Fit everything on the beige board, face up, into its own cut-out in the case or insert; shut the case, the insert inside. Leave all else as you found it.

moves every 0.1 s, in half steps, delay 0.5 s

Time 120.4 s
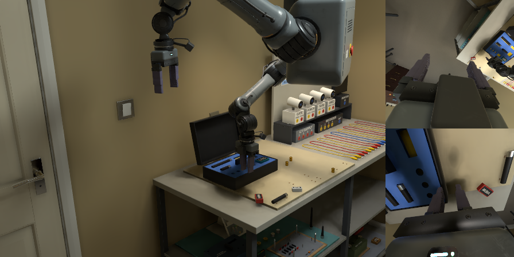C516 R553672662500600500566501425030e594576718 L475562585500600500545500589094e508475520

R556518434
R544524450
R522526474
R505522494
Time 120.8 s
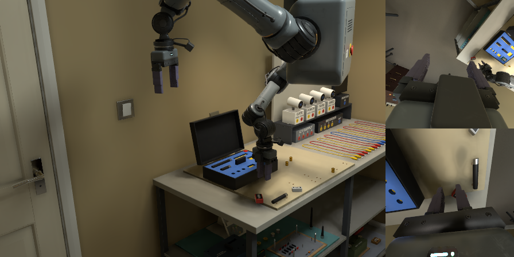C516 R570674642500600500566501425030e595583711 L475562585500600500545500589094e508475520

R499512502
hold
hold
hold
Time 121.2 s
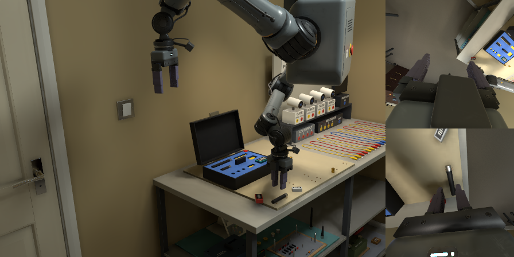C516 R582679629500600500566500425030e597590702 L475562585500600500545500589094e507475520

hold
hold
hold
hold
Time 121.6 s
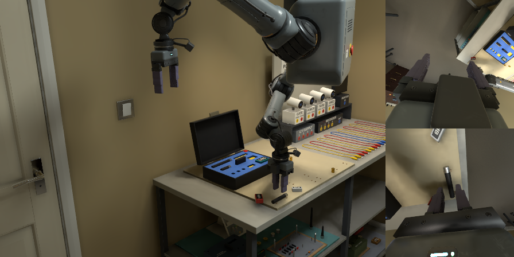C516 R582681629500600500566500425030e597591701 L475562585500600500545500589094e508475520

hold
hold
hold
hold
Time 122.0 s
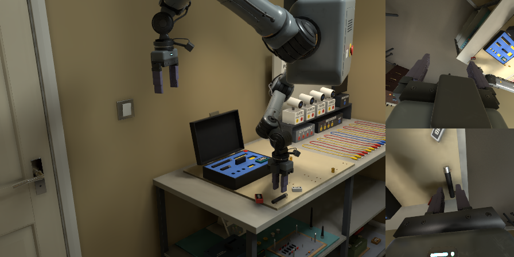C516 R582681629500600500566500425030e597591701 L475562585500600500545500589094e508475520

hold
hold
hold
hold
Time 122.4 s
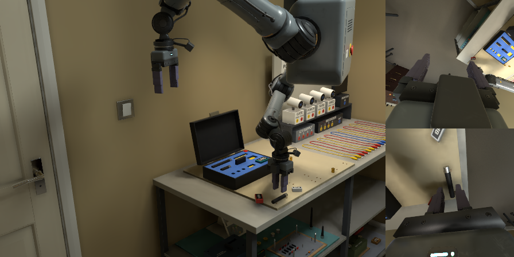C516 R582681629500600500566500425030e597591701 L475562585500600500545500589094e508475520

R501524498
R503548500
R502548501
R499536502
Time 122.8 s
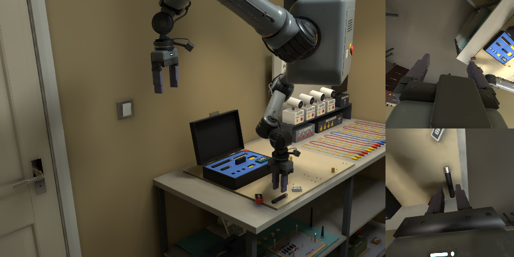C516 R582681629500600500566500425030e597591701 L475562585500600500545500589094e508475520

R499520502
hold
hold
R500498500500498500477
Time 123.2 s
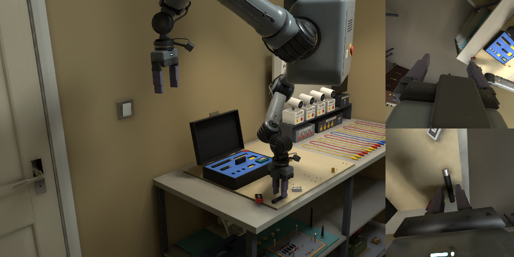C516 R582688629500600500566500425030e598592701 L475562585500600500545500589094e508475520

hold
hold
hold
hold
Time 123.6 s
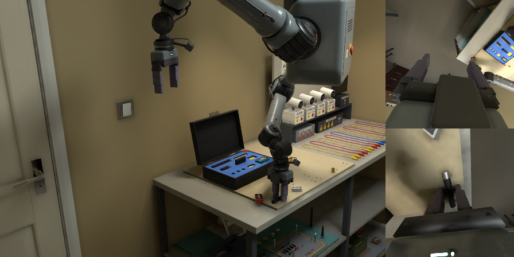C516 R582691629500600500566500425030e598592700 L475562585500600500545500589094e508475520

hold
hold
hold
hold
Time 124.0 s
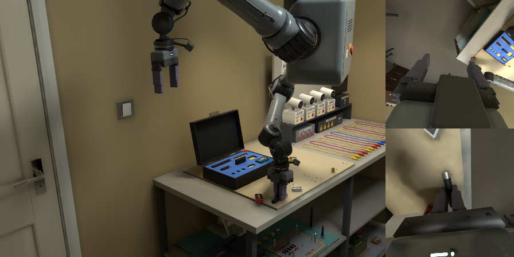C516 R582691629500600500567500426015e598592700 L475562585500600500545500589094e508475520

hold
hold
hold
hold
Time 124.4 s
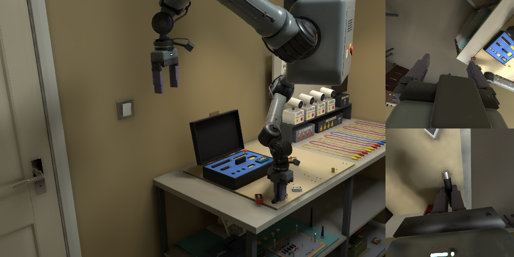C516 R582691629500600500567500425015e598592700 L475562585500600500545500589094e508475520

hold
hold
R499486502e494494505
R497470510
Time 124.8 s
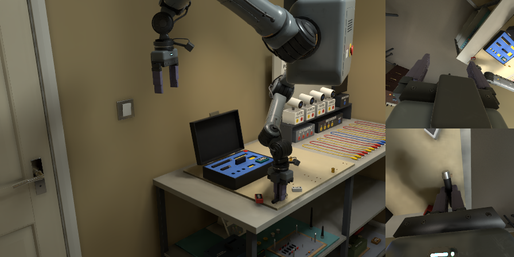C516 R582691629500600500567500425015e598592700 L475562585500600500545500589094e508475520

R488464541
R478462574
R471462594
R471466596
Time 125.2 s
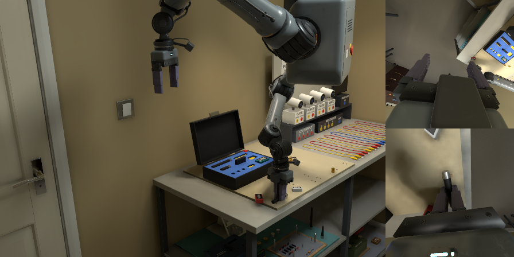C516 R582691629500600500567500425015e598592700 L475562585500600500545500589094e508475520

R472470598
R471470599e519444560
R470472601500502500500e518444555
R470474601
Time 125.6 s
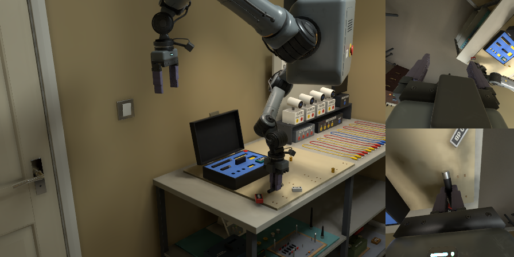C516 R578682640500600500567500425015e598587708 L475562585500600500545500589094e508475520

R470476601
R470478601
R470480604
R469482602
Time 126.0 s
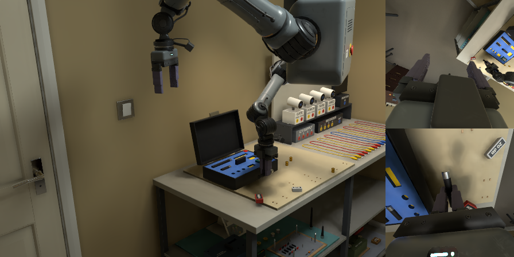C516 R572675662500600500567500425015e603575722 L475562585500600500545500589094e507475520

R469486602
R469488602e506468515
R470494604e501472511
R471504599
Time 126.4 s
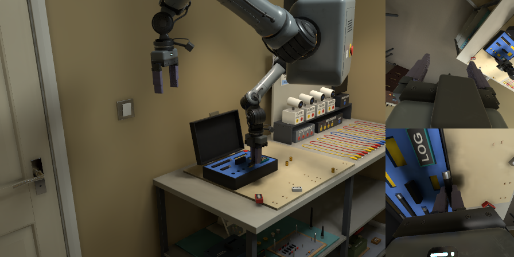C516 R565670685500600500566500425015e608564732 L475562585500600500545500589094e508475520

R478522577
R484534553
R492534527
R498526509
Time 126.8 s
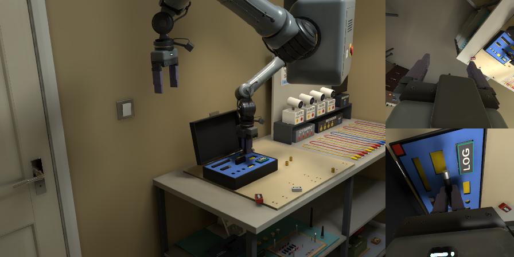C516 R557667708500600500566500425015e612556736 L475562585500600500545500589094e508475520

R501518498
R501510498
hold
R500502500
